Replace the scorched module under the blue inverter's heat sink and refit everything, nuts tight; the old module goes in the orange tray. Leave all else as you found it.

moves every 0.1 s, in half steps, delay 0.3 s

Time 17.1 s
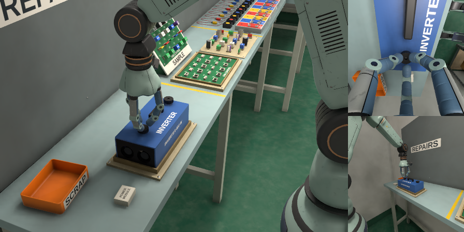C533 R479624437500600500558500418012t500487647i512506648m488508648e551518417

R499500501501618499500t500500501i501501501m499500501
R500500500501618499500t500499500
R500502500500618500500
R500502500500618500500
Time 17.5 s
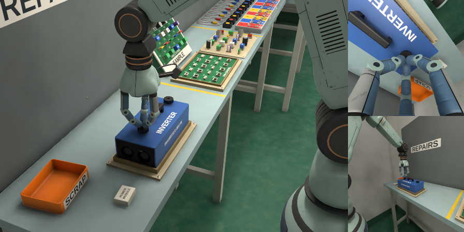C533 R479624437500600500473500404001t500491646i507504646m493504646e551518416

R500500500500620500500
R500500500500618500500
R500500500501616499500
R500500500501618499500
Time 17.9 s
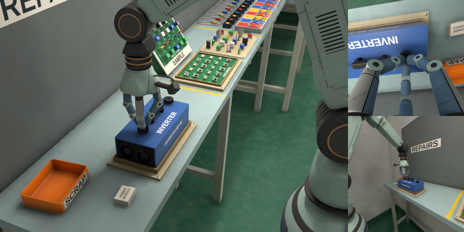C533 R479624437500600500408500461004t500490646i508505647m491505647e551518417

R500500500501618501500
R500500500501618501500
R500500500500618500500
R500500500500618500500
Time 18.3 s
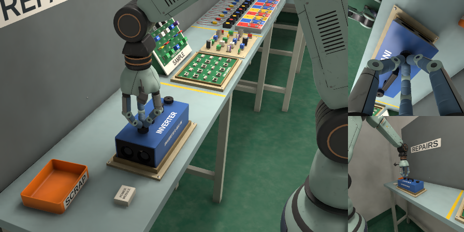C533 R478624437500600500411500546004t500490646i508505647m491505647e551518417

R500500500500618500500
R500500500500618500500
R500500500501618499500
R500500500501620499500
